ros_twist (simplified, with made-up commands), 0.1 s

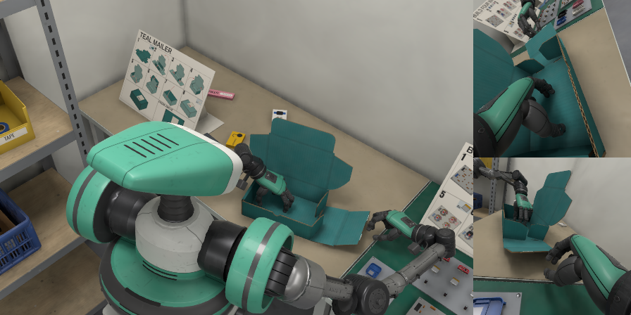R 509 -386 45, -2 55 -83, 56 69 45, 15, tips 15 32 124, 23 62 126, 6 62 125, -10 40 66, -21 39 59. L 492 -58 17, 1 0 -100, -22 98 0, 68, tips 15 -5 124, 24 -89 125, 6 -89 125, -10 -41 65, -21 -39 59. Base. Camera -517 -415 1269, 64 31 -70, 44 -90 0

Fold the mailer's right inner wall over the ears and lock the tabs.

right_twist: {linear: {x: -0.001, y: 0.045, z: 0.010}, angular: {x: -0.06, y: 0.02, z: 0.00}}
right_gripper: {position: 0.015}
right_thumb: {thumb_x: 0.000, thumb_y: 0.000, thumb_z: 0.000}
right_index: {index_x: 0.000, index_y: 0.000, index_z: 0.000}
right_middle: {middle_x: 0.000, middle_y: 0.000, middle_z: 0.000}
right_ring: {ring_x: 0.000, ring_y: 0.000, ring_z: 0.000}
right_little: {little_x: 0.000, little_y: 0.000, little_z: 0.000}
left_twist: {linear: {x: 0.000, y: 0.000, z: 0.000}, angular: {x: 0.00, y: 0.00, z: 0.00}}
left_gripper: {position: 0.068}
left_thumb: {thumb_x: 0.000, thumb_y: 0.000, thumb_z: 0.000}
left_index: {index_x: 0.000, index_y: 0.000, index_z: 0.000}
left_middle: {middle_x: 0.000, middle_y: 0.000, middle_z: 0.000}
left_ring: {ring_x: 0.000, ring_y: 0.000, ring_z: 0.000}
left_little: {little_x: 0.000, little_y: 0.000, little_z: 0.000}
cmd_vel: {linear: {x: 0.000, y: 0.000}, angular: {z: 0.00}}
